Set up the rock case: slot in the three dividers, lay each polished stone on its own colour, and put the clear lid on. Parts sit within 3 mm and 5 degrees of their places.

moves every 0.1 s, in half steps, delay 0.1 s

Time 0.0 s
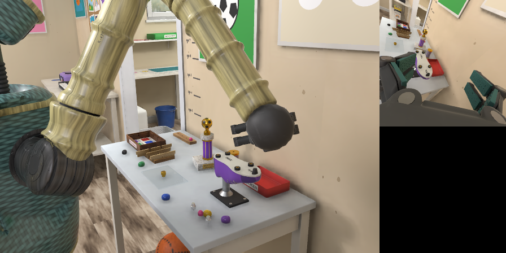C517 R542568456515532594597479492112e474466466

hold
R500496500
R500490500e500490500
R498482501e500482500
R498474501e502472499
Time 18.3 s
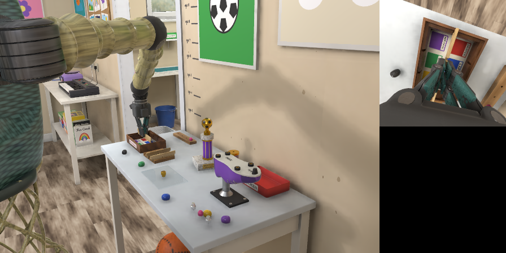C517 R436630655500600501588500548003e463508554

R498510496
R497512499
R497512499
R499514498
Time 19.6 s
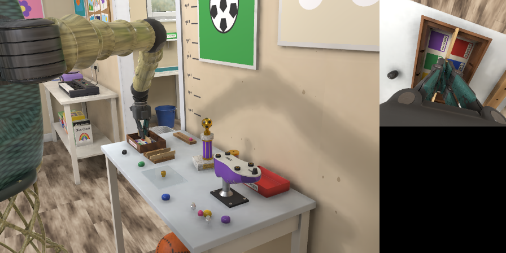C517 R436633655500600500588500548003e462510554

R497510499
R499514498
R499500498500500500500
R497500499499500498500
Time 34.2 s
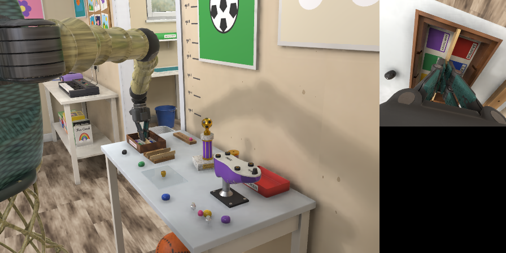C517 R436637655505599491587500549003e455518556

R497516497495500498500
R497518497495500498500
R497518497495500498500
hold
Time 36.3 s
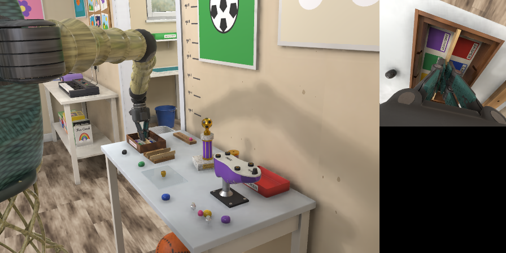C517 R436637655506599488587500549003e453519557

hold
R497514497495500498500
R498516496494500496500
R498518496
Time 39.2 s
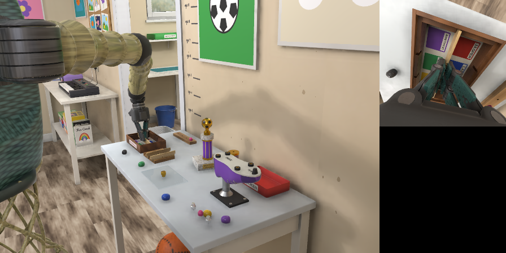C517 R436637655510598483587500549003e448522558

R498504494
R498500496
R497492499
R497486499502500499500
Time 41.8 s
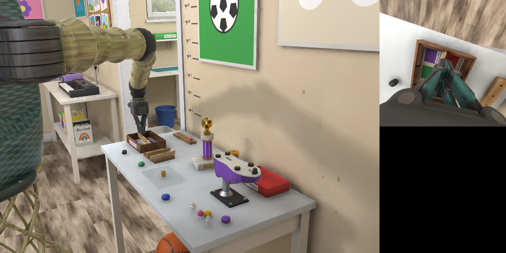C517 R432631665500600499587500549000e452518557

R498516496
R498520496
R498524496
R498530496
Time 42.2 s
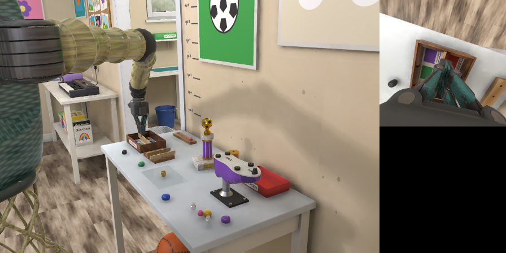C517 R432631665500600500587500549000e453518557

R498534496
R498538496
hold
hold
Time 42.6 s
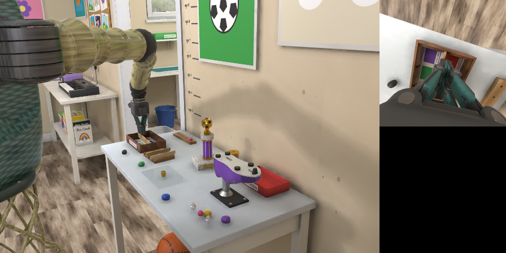C517 R432631665499600501587500549000e453519557

R498528496
R499518494
R499516492
R500516489
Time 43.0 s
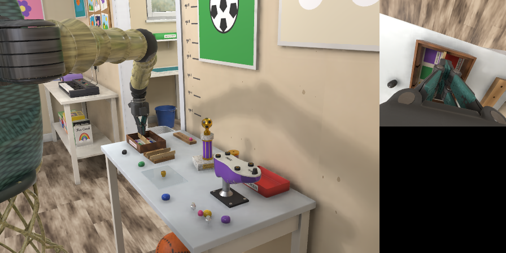C517 R432631665499600501587501549000e454518557

R501518487
R501518487
R502518488497500497500
hold
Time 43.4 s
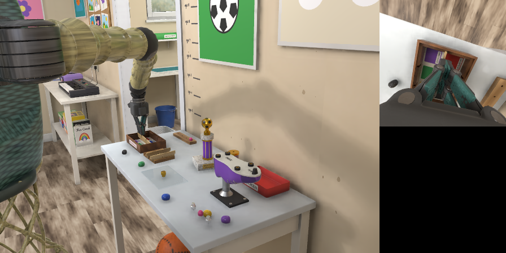C517 R432631664499600501587500549000e454517557

hold
R504514490
R504512490
R503508492e475532508
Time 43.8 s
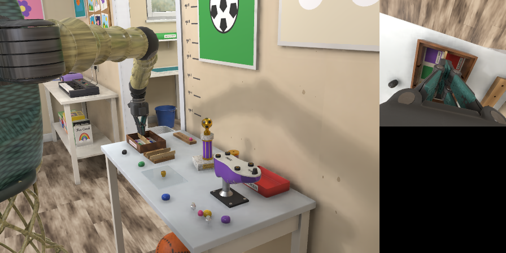C517 R432631663499600501587500549000e455517556

R500502496e475524507
hold
hold
hold
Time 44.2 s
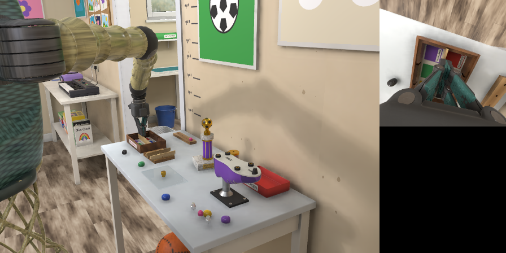C517 R433632663500600499587500549000e454516557

hold
R499506498
R499512498
R498514496
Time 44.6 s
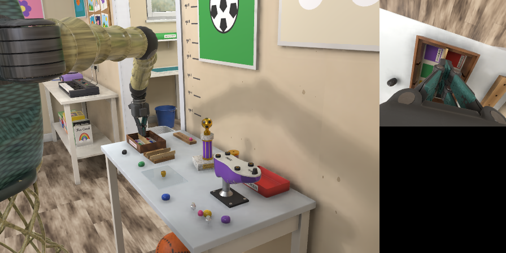C517 R433632663500600499587500549000e454517557

R498514496
R498514496
R498518496
hold
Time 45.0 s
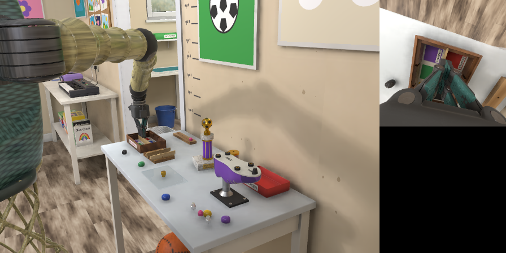C517 R433634663500600499587500549000e454518557

R498518496
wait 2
R498508496
R498496496
R499482498
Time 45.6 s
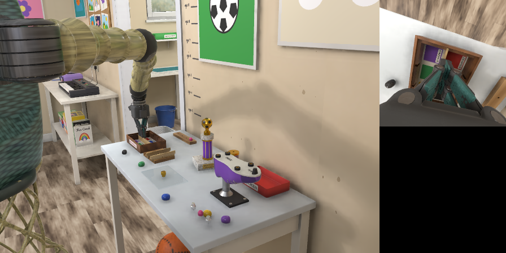C517 R433634663500600499587500549000e453518557

R499472498
R498478496
R497494497
hold
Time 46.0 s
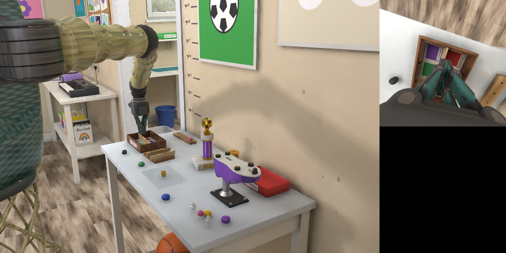C517 R433630663500600499587500549000e455515557

hold
R500488496500500500530
R501476491500496500500
R506470482500486500500
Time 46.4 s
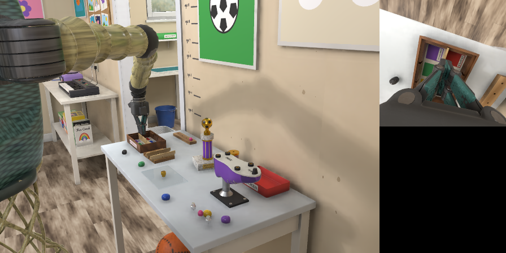C517 R433629663500600499587500549003e455514557

R511472474500476500500
R516474467500470500500
R518480462500466500500
R518484460500462500500
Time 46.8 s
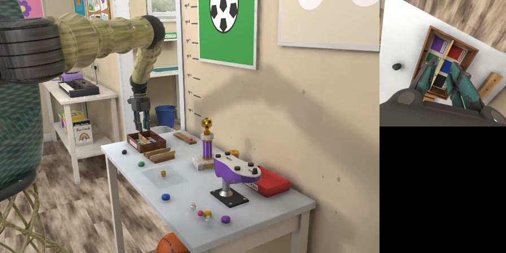C517 R436623658500600500578500562030e462506554

R518488460500462500500
R520490459498464501500
R521492456498464501500e532498482
R521494456500462500500
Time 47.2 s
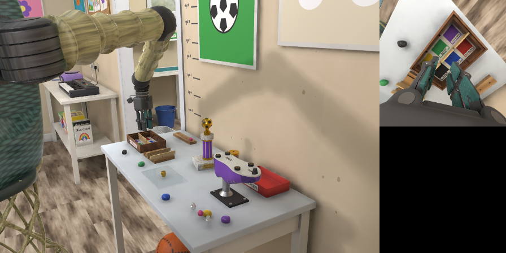C517 R440620649500600500557500582030e472500548

R519494457500462500500
R519496457498464501500
R521498456498464501500
R522500456500462500500
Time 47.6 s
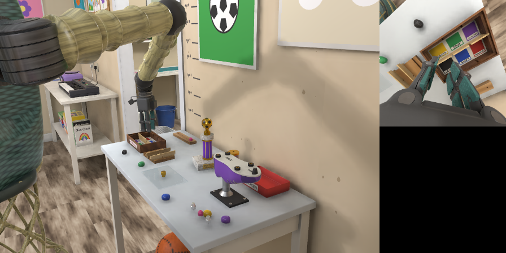C517 R445619639500600500531500595030e481495542

R520500455500462500500
R518502455497464499500
R519504457497464499500
R520504459500464500500
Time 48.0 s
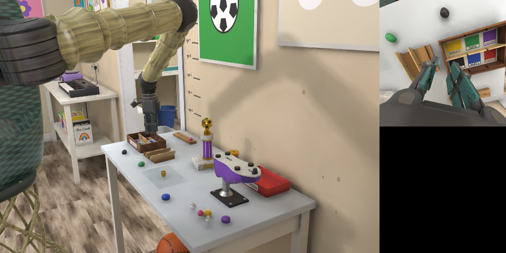C517 R450619630500600500503500600030e490493536

R519506457500462500500
R521508456498462501500
R519510457498464501500e523516484
R515514463500466500500
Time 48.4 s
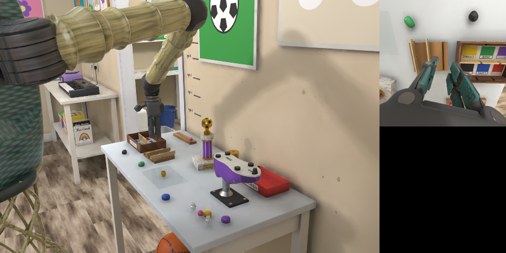C517 R454620620500600500474500596030e498493529

R513516469500470500500
R512522471499476498500
R510522476499482498500
R505520487500490500500
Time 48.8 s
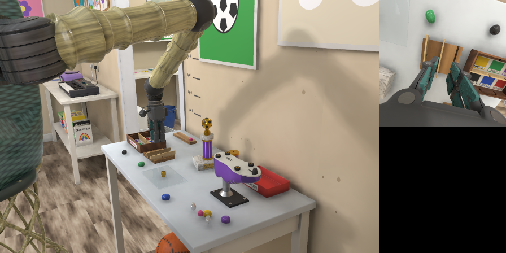C517 R458623613500600500452500588030e502493525

R499516494498496501500
hold
R496502500500500500500
R497500499
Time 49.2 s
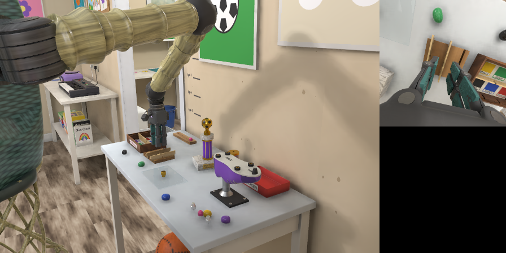C517 R459627611499600499448500585030e503496525

hold
hold
hold
R496512500
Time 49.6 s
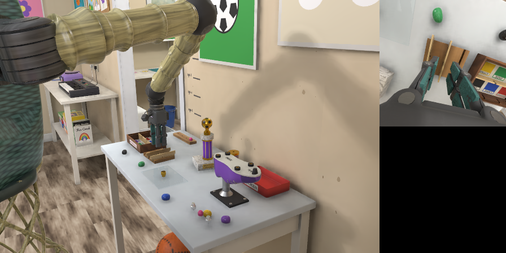C517 R459627611499600500448500585030e503496524

R496524500
R497536499
R498540501
R497534499
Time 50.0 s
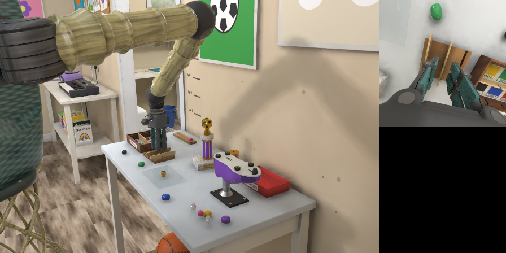C517 R459633612499600499448500585030e502499526

R497522499
R499510498
hold
hold
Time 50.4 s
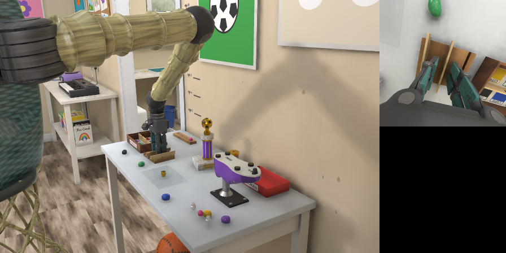C517 R459637612499600499448500585030e502502527

R497500499
R497500499500500500470
hold
hold
hold
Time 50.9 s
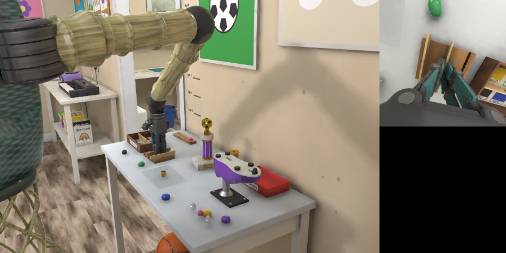C517 R459637612499600499448500585003e502503527

hold
hold
hold
hold
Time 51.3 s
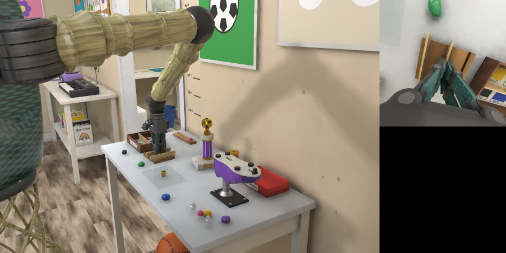C517 R459637612499600499448500585003e502503527

hold
R497490499
R498476501
R507462506499506498500
R513458510500516500500
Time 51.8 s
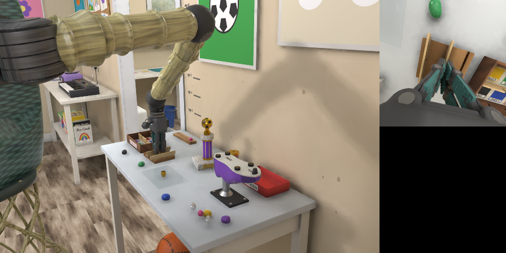C517 R459634612499600499448500585003e502501526

R512466512500526500500
R510480513500534500500
R506486515502536499500
R504488514502536499500
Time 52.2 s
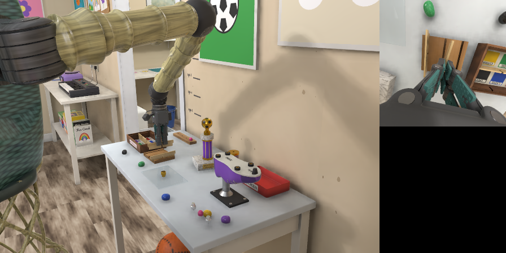C517 R462627614499600499465500594003e503497525

R504490514499538498500
R502490514499538498500e480504519
R500490515500538500500e483504516
R497490514502536499500
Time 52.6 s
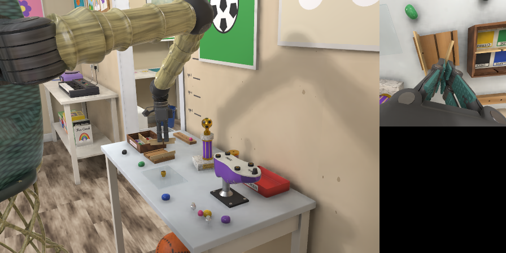C517 R463625618500600500493500600003e501494527

R496492515502536499500
R496490515500538500500
R494492516500538500500
R492492517500536500500
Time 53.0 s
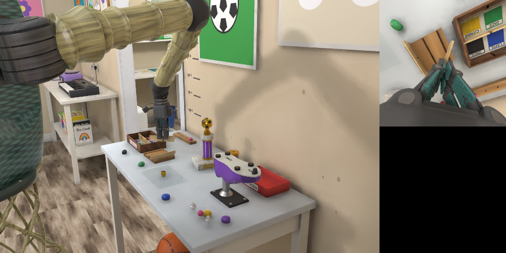C517 R463623621499600500522500598003e498493529

R490494517500536500500
R490494517502538499500
R489496515502538499500
R488496514499536498500
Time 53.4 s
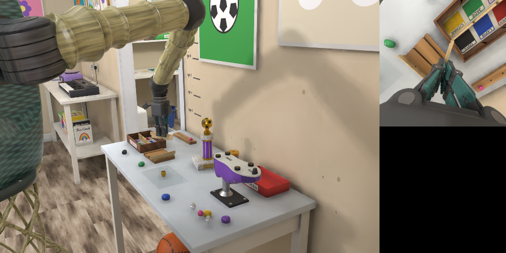C517 R461621625499600500549500587003e495492532

R487496514499536498500e470510526
R487496514502538499500e472510525
R485496515502538499500e475518524
R487498514500538500500e476518521
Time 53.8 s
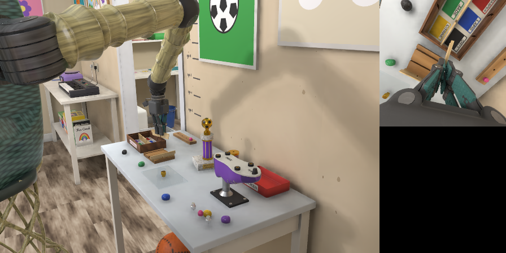C517 R459620629500600500572500570003e490490535

R488498514500536500500
R485500515500536500500
R484500513502538499500
R484498513502538499500
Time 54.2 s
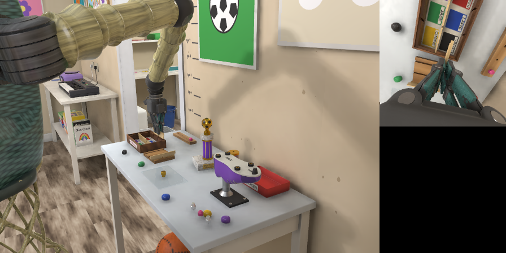C517 R457620633500600500589500546003e485489538

R484498513500536500500
R486500513500536500500
R484502513500538500500
R484502513502538499500e467518525
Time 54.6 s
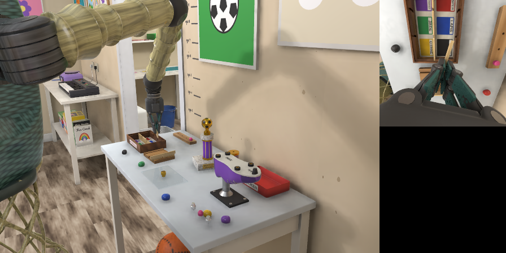C517 R454620636500600500598500519003e481489541

R483502512502536499500
R481500512500536500500
R483502512500538500500
R483504512500538500500
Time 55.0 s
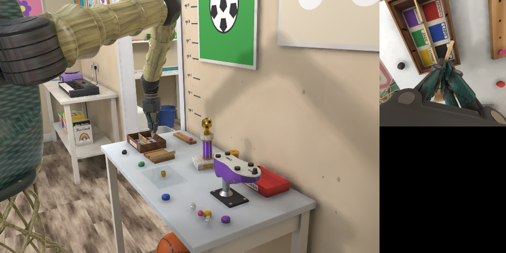C517 R450620639500600500599500490003e475488545

R483502512502536499500
R483502512502536499500
R483504512500538500500
R482506510500538500500
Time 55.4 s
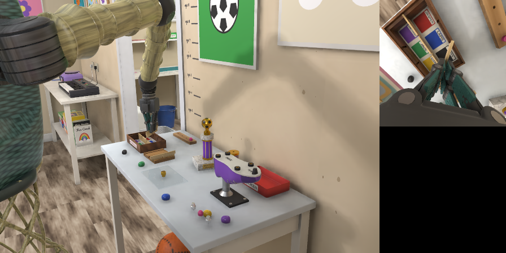C517 R447621642500600500592500462003e470488547

R484506509500536500500
R485504511500536500500e469526520
R484506509502538499500
R482508510502536499500
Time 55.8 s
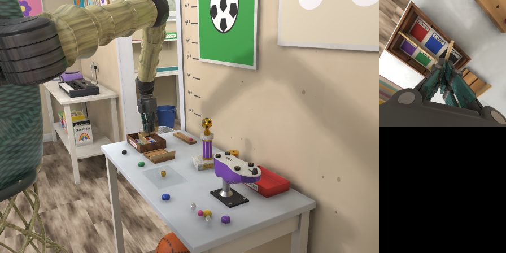C517 R444623645499600500578500437003e465489550

R484510509500534500500
R486510508500532500500
R487510505500524500500
R489512505500518500500
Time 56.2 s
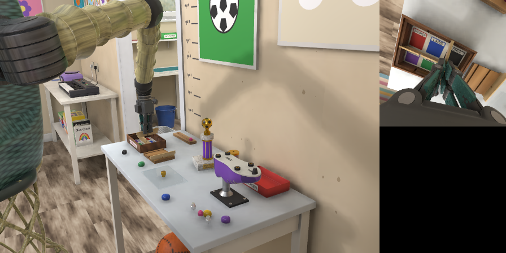C517 R441625647500600500558500418003e459490553

R493512503502512499500
R496512500502506499500
R495508498
hold
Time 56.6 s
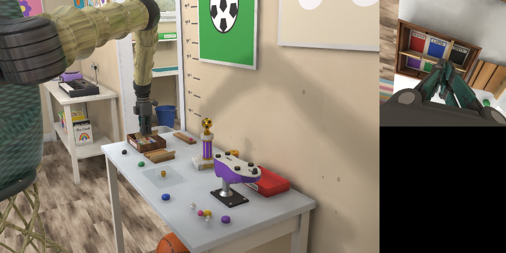C517 R440627648500600501549501413003e457492554

hold
hold
R499500498
hold
hold
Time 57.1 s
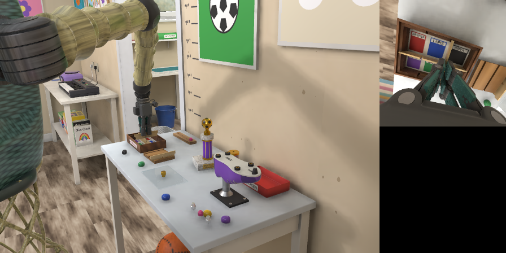C517 R440627648500600501549501413003e457492554

hold
R497504499499502498500
R500508500
R500510500500502500500
R500508500
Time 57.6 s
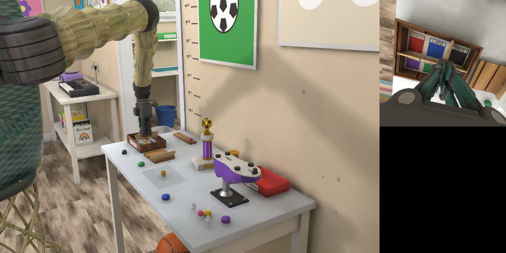C517 R440629648500600500549500413003e457493554

hold
hold
hold
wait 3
R497502499
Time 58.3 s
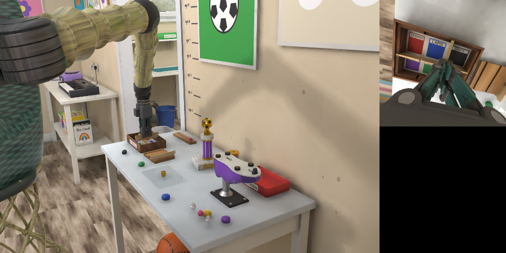C517 R440629648500600500548500412003e457494554

R496504500
R497508497
R497510497
R497512497
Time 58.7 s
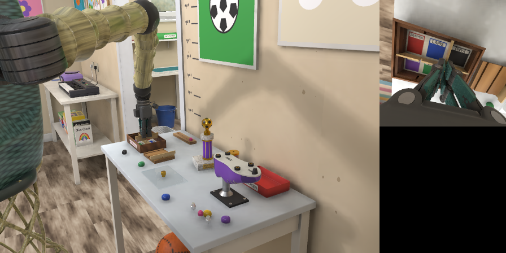C517 R440630648500600500548500412003e457495555

R498500496
hold
hold
R497498499
